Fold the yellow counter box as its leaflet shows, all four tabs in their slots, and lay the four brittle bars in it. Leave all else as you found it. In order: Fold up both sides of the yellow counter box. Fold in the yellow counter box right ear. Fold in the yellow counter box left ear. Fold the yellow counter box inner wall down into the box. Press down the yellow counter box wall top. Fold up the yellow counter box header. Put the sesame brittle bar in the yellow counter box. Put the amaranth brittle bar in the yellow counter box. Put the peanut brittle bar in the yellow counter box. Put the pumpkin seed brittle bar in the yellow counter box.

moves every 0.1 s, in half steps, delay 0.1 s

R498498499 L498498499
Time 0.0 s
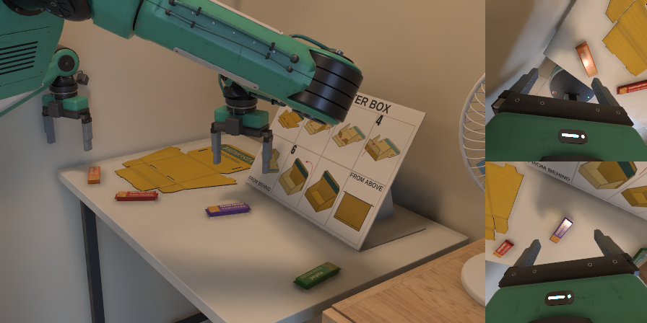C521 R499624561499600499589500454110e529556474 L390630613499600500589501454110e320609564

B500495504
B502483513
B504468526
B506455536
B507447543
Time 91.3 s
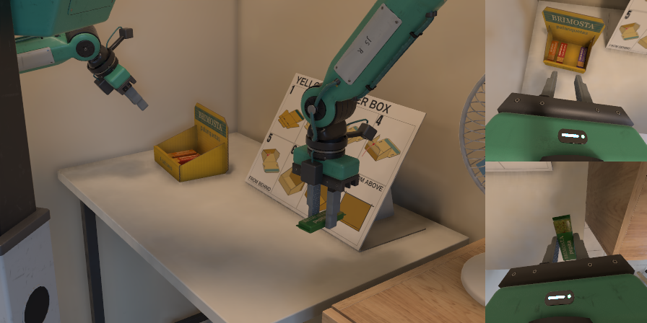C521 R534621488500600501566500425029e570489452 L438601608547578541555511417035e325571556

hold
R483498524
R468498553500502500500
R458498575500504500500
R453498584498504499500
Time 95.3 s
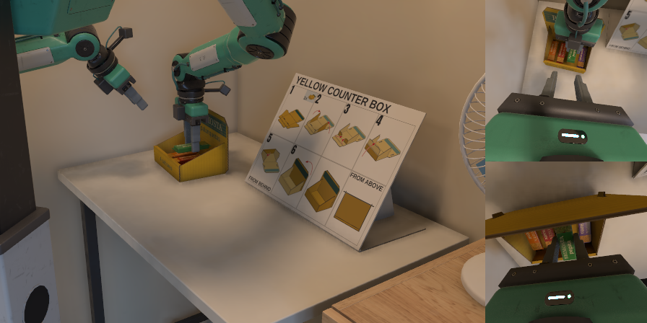C521 R468638624500600500547500412029e511545549 L438601608547578541555510417035e324571556

R502542499
R501536498
R501530498
R501518498
R499506498
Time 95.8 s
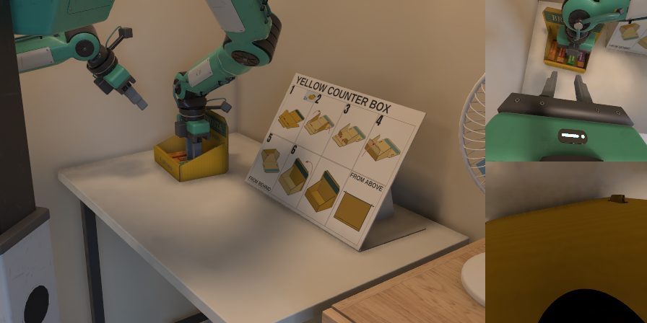C521 R468648624500600500547500412029e504549550 L438601608548578541555510417035e324571556

hold
hold
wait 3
R502496499
hold
R501496498
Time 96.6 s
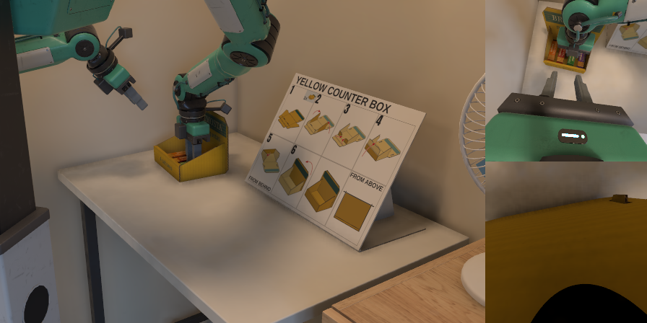C521 R468649624500600500547500412029e504549549 L438601608548578541555510417035e324570556

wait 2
R501498498500502500506
hold
R499494498
R499472498
R501446498
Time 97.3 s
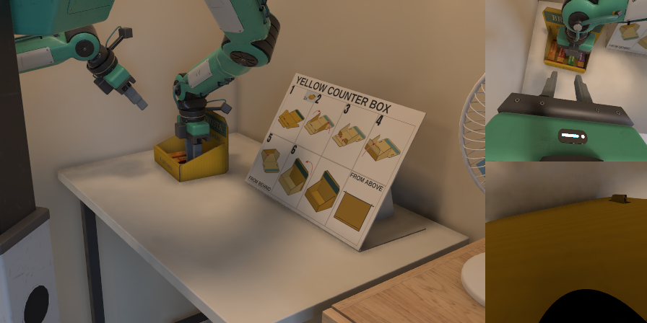C521 R468648624500600500547500412035e504549550 L438601608548578541555510417035e324570556

R497424495e540482499
R494412490
R498400479
R506396464
R525416443
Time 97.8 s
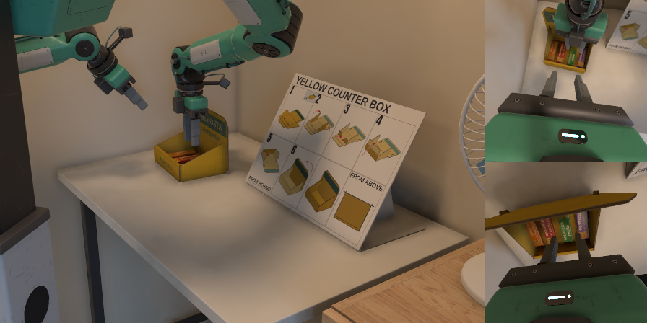C521 R468628622500600500547500412035e516543548 L438601608548578541555510417035e324571556

R543442427
R554458420
R553466423
R547470430
R540474441
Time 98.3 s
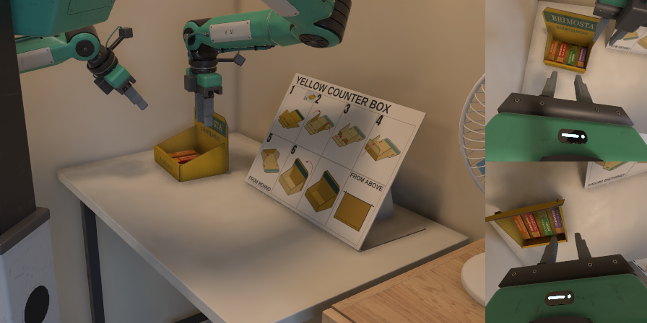C521 R478612605500600501547501411035e538537536 L438601608548578541555510417035e324571556

R523484463
hold
R499498498
hold
hold
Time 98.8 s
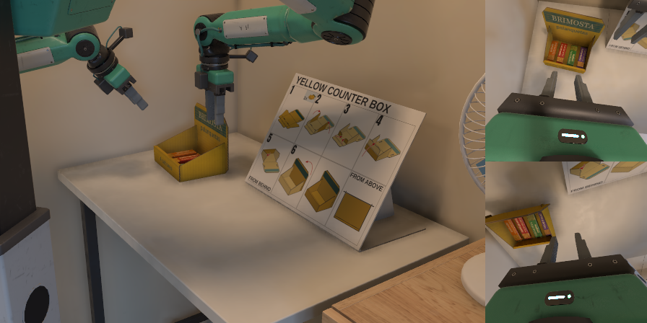C521 R484609597500600500547500412035e545534529 L438601608547578541555511417035e324571556

hold
hold
hold
hold
hold
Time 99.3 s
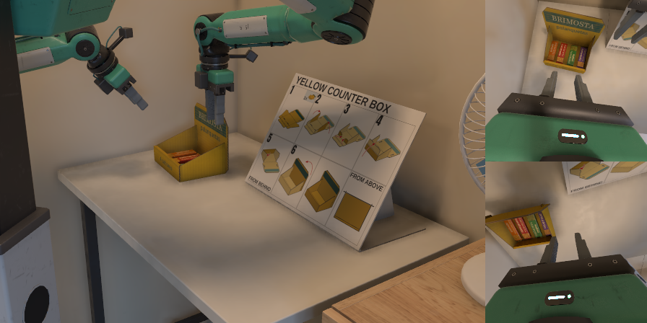C521 R484609597500600500547500411035e545534529 L438601608547578541555511417035e324571556

hold
hold
hold
hold
hold
